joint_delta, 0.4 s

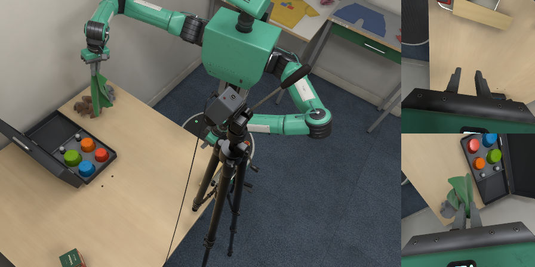R joints 129 80 -112 106 -88 96 -43, 517 -516 399, 19 -8 -98, 91 -37 20, 9. L joints 104 32 -119 120 -97 47 -3, 483 46 185, 11 -32 -94, 99 -2 13, 30. Torso joints 621. Base. Camera 1292 260 1418, -56 -17 -81, -43 90 11

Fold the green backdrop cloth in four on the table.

R491457525569541526683496 L489541507508505468487503 B500500500
